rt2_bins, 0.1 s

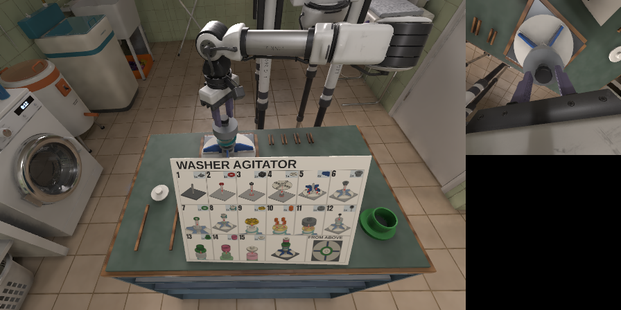R 511 -324 200, 0 0 -100, 76 -65 0, 42. Base. Camera 996 -269 627, -62 -5 -78, 0 100 -7

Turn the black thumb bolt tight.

0 128 127 128 130 128 129 250 128 128 128
